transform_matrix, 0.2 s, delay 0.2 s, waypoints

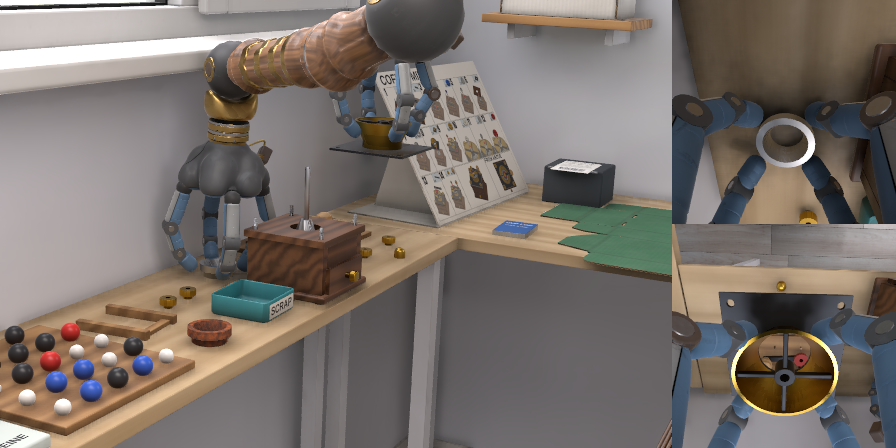R 510 -154 209, 0 0 -100, 77 63 0, 74, tips 0 -46 179, 46 -1 178, 1 47 178, -47 0 178. L 688 74 24, 8 -1 -100, -79 -61 -5, 59, tips 0 39 179, 39 0 179, 0 -39 179, -39 0 179. Camera 7 1529 461, 32 -92 -23, -94 -33 4
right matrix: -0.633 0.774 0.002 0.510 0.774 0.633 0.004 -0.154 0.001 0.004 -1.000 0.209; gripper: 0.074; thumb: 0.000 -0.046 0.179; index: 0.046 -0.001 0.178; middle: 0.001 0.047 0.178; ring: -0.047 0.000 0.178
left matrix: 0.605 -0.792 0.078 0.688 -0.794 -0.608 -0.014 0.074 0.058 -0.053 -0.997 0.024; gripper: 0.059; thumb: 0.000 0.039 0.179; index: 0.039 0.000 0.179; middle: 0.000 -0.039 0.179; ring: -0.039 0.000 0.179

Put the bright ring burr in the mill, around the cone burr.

right matrix: -0.633 0.774 0.002 0.510 0.774 0.633 0.002 -0.153 0.000 0.003 -1.000 0.211; gripper: 0.059; thumb: 0.000 -0.036 0.176; index: 0.032 -0.001 0.174; middle: 0.000 0.031 0.173; ring: -0.034 0.001 0.173
left matrix: 0.610 -0.789 0.070 0.688 -0.791 -0.612 -0.005 0.074 0.047 -0.052 -0.998 0.024; gripper: 0.034; thumb: 0.000 0.033 0.179; index: 0.032 0.000 0.179; middle: 0.000 -0.032 0.178; ring: -0.033 0.000 0.179
